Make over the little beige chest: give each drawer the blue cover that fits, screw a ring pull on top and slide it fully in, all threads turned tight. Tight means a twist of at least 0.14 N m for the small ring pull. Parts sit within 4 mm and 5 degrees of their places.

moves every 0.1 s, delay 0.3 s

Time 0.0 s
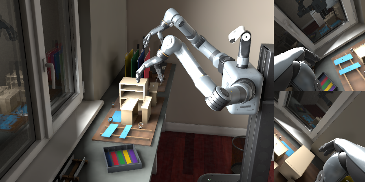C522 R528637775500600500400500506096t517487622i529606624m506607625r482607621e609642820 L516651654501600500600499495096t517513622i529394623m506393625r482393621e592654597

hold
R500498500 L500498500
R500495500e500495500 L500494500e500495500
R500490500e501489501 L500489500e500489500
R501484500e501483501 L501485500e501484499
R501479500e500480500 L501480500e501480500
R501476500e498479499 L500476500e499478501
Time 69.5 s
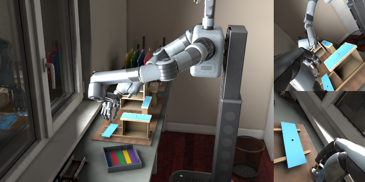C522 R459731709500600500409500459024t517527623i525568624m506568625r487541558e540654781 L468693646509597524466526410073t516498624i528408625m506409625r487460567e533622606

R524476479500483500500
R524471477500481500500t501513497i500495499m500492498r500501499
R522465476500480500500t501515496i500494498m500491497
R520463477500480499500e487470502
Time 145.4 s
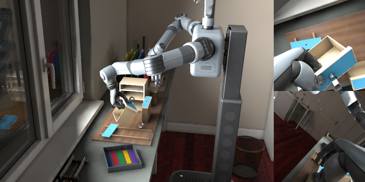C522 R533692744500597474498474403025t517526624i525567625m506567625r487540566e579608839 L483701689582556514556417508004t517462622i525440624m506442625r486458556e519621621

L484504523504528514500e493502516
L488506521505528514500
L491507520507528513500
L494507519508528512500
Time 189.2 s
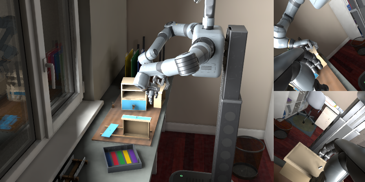C522 R538704760500600501596500471051t516513624i527580625m506580624r487542557e559622829 L522694687509597524465526410040t516482624i526425625m506425625r487460567e553611593

R464504460500505501500e473511463
R461503464499505501500e477510463
R458503467499505501500e479509461
R457502470500504501500e481507459
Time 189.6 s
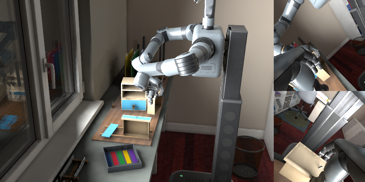C522 R525706738501600501592499462051t516513624i527580625m506580624r487542557e542630811 L522694687509597524465526410040t516482624i526425625m506425625r487460567e553611594

R459501472500504501500e484504460
R466500474500504501500e488502463
R477499478e493501471
R487499485499501501500e495500481
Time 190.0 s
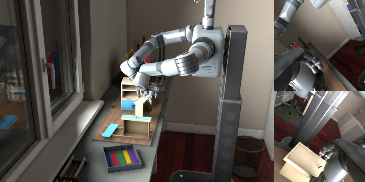C522 R506708724501600501590499456051t516513624i527580625m506580624r487542557e533633793 L522694687509597524465526410040t516482624i526425625m506425625r487460567e553611594

R495500495e498500493
R499499500
R500499501500500501500
hold
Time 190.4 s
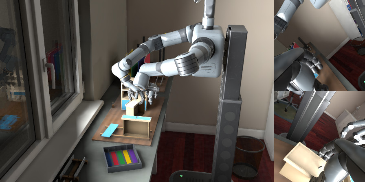C522 R497708715501600500588500453051t516513624i527580625m506580624r487542557e531634784 L522694687510597524465526410040t516482624i526425625m506425625r487460567e553611594

R499504501t505539489r500501499
R498510502
R498511502
R499506501
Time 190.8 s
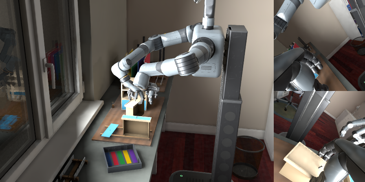C522 R497708715500600500588500453051t516513624i527580625m506580624r487542557e531634784 L522694687509597524465526410040t516482624i526425625m506425625r487460567e553611594

hold
hold
hold
hold
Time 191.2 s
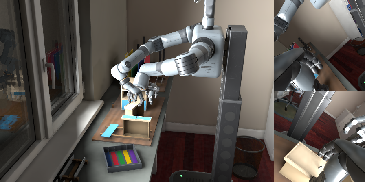C522 R496712716500600500588500453051t517513624i527580625m506580624r486543556e531636783 L522694687510597524465526410040t516482624i526425625m506425625r487460567e553611594

hold
R500501500
R500504500
R500505500
R500505500
R500505500
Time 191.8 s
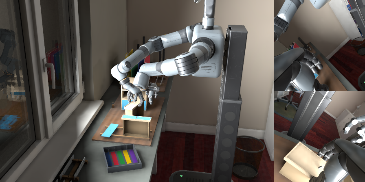C522 R496712716500600500588500453051t517513624i527580625m506580624r486543556e531636782 L522694687510597524465526410040t516482624i526425625m506425625r487460567e553611594

R500505500
hold
R500499500
hold
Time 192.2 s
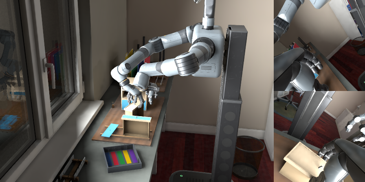C522 R496714716500600500588500453051t517513624i527580625m506580624r486543556e531637781 L522694687510597524465526410040t516482624i526425625m506425625r487460567e553611594

R500500500
hold
hold
hold
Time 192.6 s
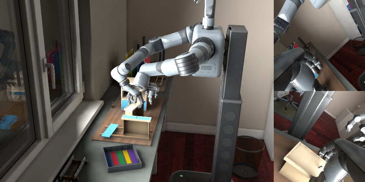C522 R496714716500600500588500453051t517513624i527580625m506580624r486543556e531637781 L522694687510597524465526410040t516482624i526425625m506425625r487460567e553611594

Rt502525495i499487498m500487497
Rt500504500i500498500m500498500
Rt500499500i500501500m500501500
Rt500499500i500502500m500502500
Rt500499500i500502500m500502500
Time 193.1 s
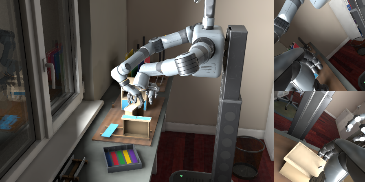C522 R496714716500600500588500453051t517512624i527580625m506580624r486543556e532637781 L522694687509597524465526410040t516482624i526425625m506425625r487460567e553611594

Rt500499500i500503500m500502500
Rt500493500i501507500m500507500r500499503
Rt500491500i501510500m500510500r500499505
Rt500494500i501506500m500507500r500499505
Ri500502500m500502500r500499505
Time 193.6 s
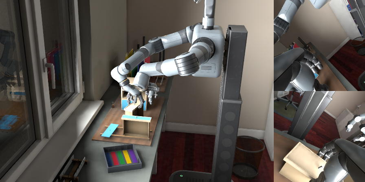C522 R496714716500600500588500453058t517509624i527584625m506583625r486543556e532637781 L522694687509597524465526410040t516482624i526425625m506425625r487460567e553611594

Rr500499505
Rt500501500r500499504
Rr500499503
hold
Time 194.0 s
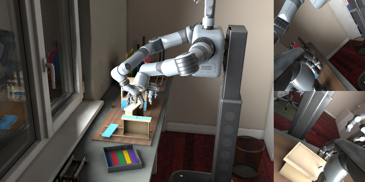C522 R496714716500600500588500453073t517502624i528591625m506591625r487542562e532637781 L522694687509597524465526410040t516482624i526425625m506425625r487460567e553611594

hold
R500491500 Lt500504500i500496500m500496500
R501481501500501500500 Lt500506500i501494500m500494500
R501476502500503500500
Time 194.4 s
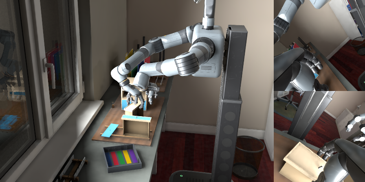C522 R496714716500600500588500453072t517503624i528591625m506591625r487540566e532637781 L522694687509597524465526410040t516482624i526425625m506425625r487460567e553611594

R501474503499505499500
R503470508498512497500
R505470515497520496500e508487538 L499500500500499500500
R508473522496524495500 L491504502499495500500
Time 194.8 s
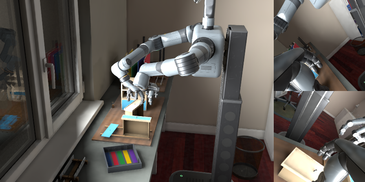C522 R496705716500600500586500449072t517503624i528591625m506591625r487540566e531633787 L522694687510597524465526410051t516487624i527419624m506419625r487460567e553611594

R510477526495526495500 L481507504498490501500
R511480528495528495500 L472506508497484501500
R511482529494528495500 L464504511497479500500
R512484530494527496500e540489547 L458503513497477501500
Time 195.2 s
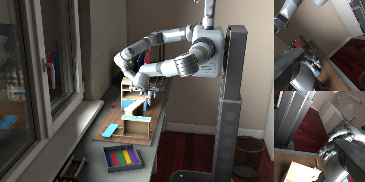C522 R500693725505600493563492423072t517503624i528591625m506591625r487540566e538629806 L518695687507597524472525407052t516487624i527419624m506419625r487460567e552613594

R512484530494526497500e543484543 L456502513496477501500
R513483530494525498500e546483538 L453502511496477500500
R513483529494522499500e546482531 L453503509497477500500
R510484524495517499500 L452506505497477500500
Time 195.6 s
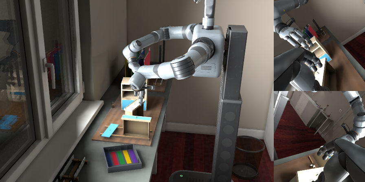C522 R505685737505598482526481405072t517503624i528591625m506591625r487540566e556624827 L500697692500598519504519402052t516487624i527419624m506419625r487460567e547617596

R507487518497511499500 L453508502497477500500
R503493509499505500500 L454512498497476499500
L456516495497474499500
R499500500 L462520490496473499500
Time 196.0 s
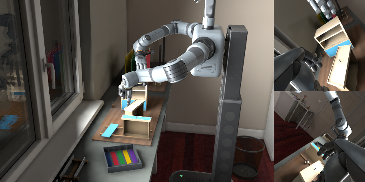C522 R510678748500597474500474403072t517503624i528591625m506591625r487540566e573617837 L480700695496599513537514408052t516487624i527419624m506419625r487460567e540624601

L469524486496473498500
L480528481497473498500
L492532478497473498500
L501534476498474497500
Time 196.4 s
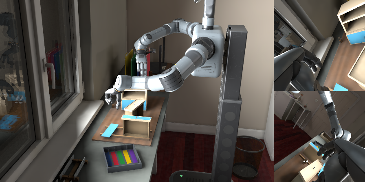C522 R510677748500597474499474403072t517503624i528591625m506591625r487540566e574616837 L463709691496600506570507429052t516487624i527419624m506419625r487460567e538637606

L506534477498477497500
L502528482498483498500
L496520489499488499500
L496511495
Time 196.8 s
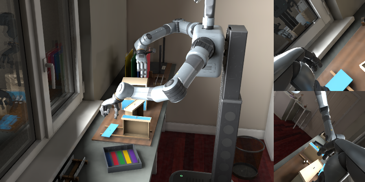C522 R510677748500597474499474403072t517503624i528591625m506591625r487540566e574616837 L462721683499600502590502456052t516487624i527419624m506419625r487460567e543648607

L499504498499498500500
L500500500
hold
L500501500
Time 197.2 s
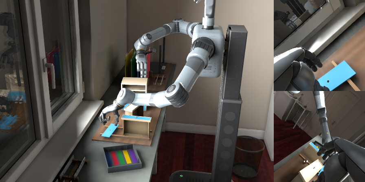C522 R510677748500597474499474403072t517503624i528591625m506591625r487540566e574616837 L461728678500600500595500470052t516487624i527419624m506419625r487460567e546655610

L500507500500499500500
L500514500
L500515500
L501513500499499500500
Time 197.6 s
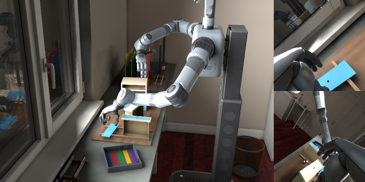C522 R510677748500597474499474403072t517503624i528591625m506591625r487540566e574616837 L461729678500600500595500470052t516487624i527419624m506419625r487460567e546655610

L501512500
L500510500500500500500
L500505500
hold
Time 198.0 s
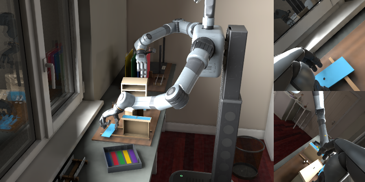C522 R510677748500597474499474403072t517503624i528591625m506591625r487540566e574616837 L461736678500600499596499472052t516487624i527419624m506419625r487460567e547659613

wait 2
Lt500493499i500505500m500506499
hold
Lt500494500i500505500m500505500
L500500500t500496500i500505500m500504500
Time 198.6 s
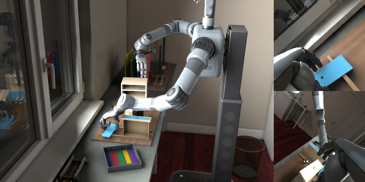C522 R510677748500597474499474403072t517503624i528591625m506591625r487540566e574616837 L461737678500600499596500471052t516487624i527419624m506419625r487460567e547660613

Li500505500m500504500
Lt500497500i500505500m500505500
Lt500497500i500505500m500505500
Lt500496500i500504500m500499500
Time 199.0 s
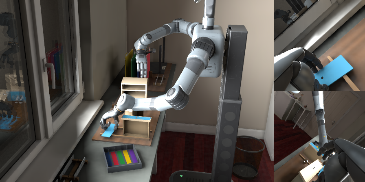C522 R510677748500597474499474403072t517503624i528591625m506591625r487540566e574616837 L461737678500600499596500471038t517480623i526426625m506426624r487460567e547660613

Lt500501500i500504500
Lt500499500i500501500m500501500
Lt501495499i500502499m500504499r500500499
Lt501490498i500504499m500506499r500500497
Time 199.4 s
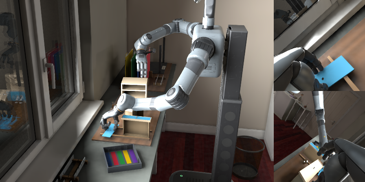C522 R510677748500597474499474403072t517503624i528591625m506591625r487540566e574616837 L461737678500600499596500471033t516478624i526431625m506427625r487460567e547660613

Lt501489498i500505499m500506499
Lr500500497
Lr500500497
Lr500500497
Lr500500497
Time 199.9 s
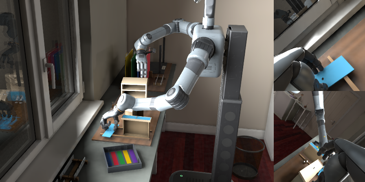C522 R510677748500597474499474403072t517503624i528591625m506591625r487540566e574616837 L461737678500600499596500471033t516479624i526431625m506428625r487460564e547660613

L500498500
L500494500r500499497
L500486500e496491494
L500477500
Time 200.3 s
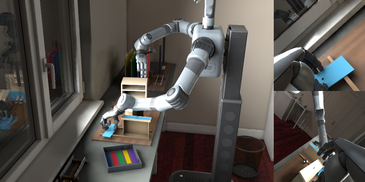C522 R510677748500597474499474403072t517503624i528591625m506591625r487540566e574616837 L461737678500600499596500471032t516479624i526431625m506429625r487460560e547660613

L501468507500501500500r500499499
L503461518500502500500
L509459527500503500500
L517460532500504500500
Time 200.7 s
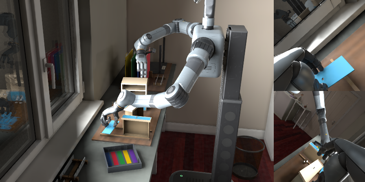C522 R510677748500597474499474403072t517503624i528591625m506591625r487540566e574616837 L462727679500600500596500471032t516479624i525431625m506429625r487459558e546655610

L525463531500505500500
L532465529500505500500e496491497
L538472526500505499500
L543480525500506499500
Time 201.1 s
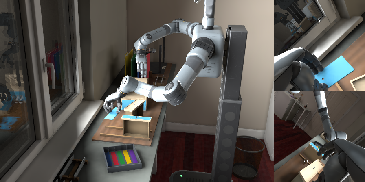C522 R510677748500597474499474403072t517503624i528591625m506591625r487540566e574616837 L467712691500600500594500467032t516479624i525431625m506429625r487458557e543652610

L542494525500507500500
L536510526501506500500
L528516526501505499500
R500500500 L521511523500504499500
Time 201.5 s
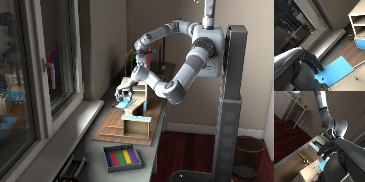C522 R510677748500597474499474403072t517503624i528591625m506591625r487540566e574616837 L484701702500600500591500459032t516479624i525431625m506429625r487458557e543651609

L512505516
L505502507500501500500
hold
hold
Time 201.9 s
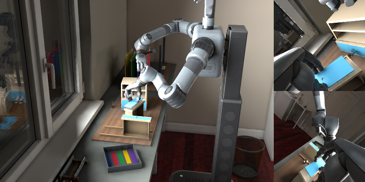C522 R510677748500597474499474403072t517503624i528591625m506591625r487540566e574616837 L496706713500600500588500453032t516479624i525431625m506429625r487458557e544659615

hold
L500504501500499500500
L499507502500498500500
L499508502
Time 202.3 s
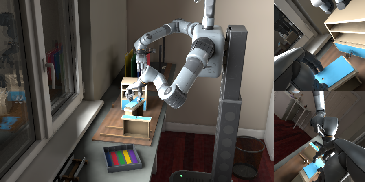C522 R510677748500597474499474403072t517503624i528591625m506591625r487540566e574616837 L496706713500600500588500452032t516479624i525431625m506429625r487458557e544659615

L500507500
L500504499
hold
L500501500
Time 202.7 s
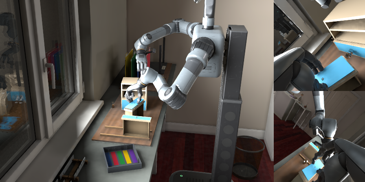C522 R510677748500597474499474403072t517503624i528591625m506591625r487540566e574616837 L496709714500600500589500454032t516479624i525431625m506429625r487458557e544660616

hold
Lr500499499
Lt501492498i500502499m500503498r500500501
Lt501499500i500497500m500499499r500501505
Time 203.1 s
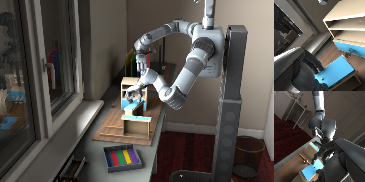C522 R510677748500597474499474403072t517503624i528591625m506591625r487540566e574616837 L496710714500600500589500454032t516479624i525431625m506429625r487458557e545661616

Lt501503500i501494500m500496499r500502509
Lt501504500i501493500m500496500
Lt500504500i500496500r500501505
hold
hold
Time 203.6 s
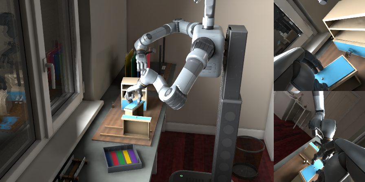C522 R510677748500597474499474403072t517503624i528591625m506591625r487540566e574616837 L496710714500600500589500454034t517478623i526429625m506427624r487459562e545661616

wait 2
R502500509 L500491500t500502500i500498500m500498500
R503500519 L500483500e493493498
R505500528 L498483503500503500500t500502500i500498500
R507500534 L494488507500506500500
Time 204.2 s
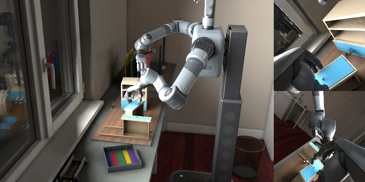C522 R510677748500597474499474403072t517503624i528591625m506591625r487540566e574616837 L496710714500600500589500454042t517482623i526425625m506424624r487460567e545661616

R507500536 L486496514500508500500
R506500535e519488504 L478506522500511500500
R504501529 L471513529500514500500
R502501521 L468516532500515500500
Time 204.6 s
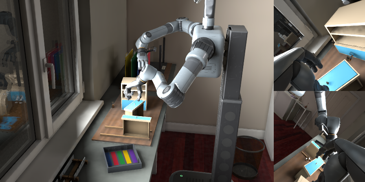C522 R513677761499597474499474403072t517503624i528591625m506591625r487540566e584613840 L494704716500600500586500449046t517484623i526423625m506422625r487460567e540658617

R502500511 L468517535500516500500
R501500503 L469516536501518500500
L471515537501519501500
L474514538501520501500
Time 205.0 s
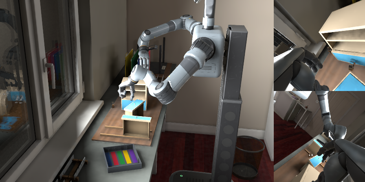C522 R515677773499597474499474403072t517503624i528591625m506591625r487540566e588610841 L481709729501600499573499432046t517484623i526422625m506422625r487460567e529657630

L477514539500522501500
L480515539500523501500
L484516537500522500500
L486516535501520500500
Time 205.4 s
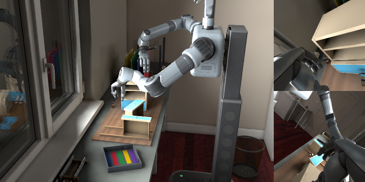C522 R515677773500597475499475403072t517503624i528591625m506591625r487540566e588610841 L470715743501600500554499416046t517484623i526422625m506422625r487460567e521654643

L488513529501514501500
L490509521500509501500
L494505510
hold
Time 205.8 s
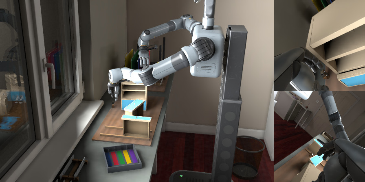C522 R515677773500597475499475403072t517503624i528591625m506591625r487540566e588610841 L463722759501600500523499403046t517484623i526422625m506422625r487460567e515649666

R500499499
L500499499
hold
hold
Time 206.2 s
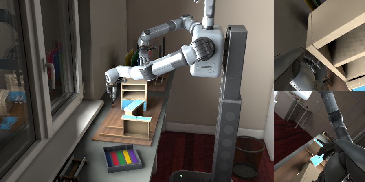C522 R515677773500597474499474403072t517503624i528591625m506591625r487540566e588610841 L460725765501600500515500401046t517484623i526422625m506422625r487460567e516648678

L498508501500499501500
L496516502500497501500
L498518502
L499516501
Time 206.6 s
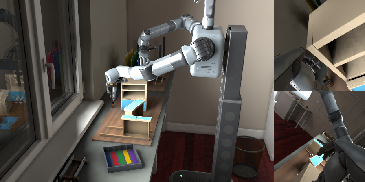C522 R515677773500597474499474403072t517503624i528591625m506591625r487540566e588610841 L460725765500600500516500401046t517484623i526422625m506422625r487460567e517648679

L499514501500499500500
L499513500
L500508500
hold
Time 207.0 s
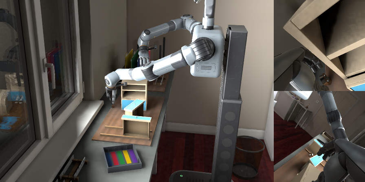C522 R515677773500597474499474403072t517503624i528591625m506591625r487540566e588610841 L459733766500600500518500402046t517484623i526422625m506422625r487460567e520650686

hold
hold
hold
Lt500497500i500502500m500503500
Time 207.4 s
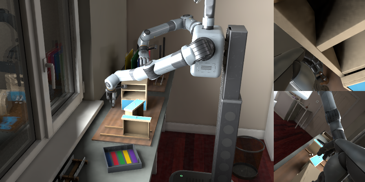C522 R515677773500597474499474403072t517503624i528591625m506591625r487540566e588610841 L459736766500600500519500402046t517484623i526422625m506422625r487460567e522650689

Lt500494500i500505500m500505500
Lm500505500
Lt500496500i500505500m500505500
Lt500496500i500504500m500505500
Li500504500m500505500
Lt500496500i500504500m500505500
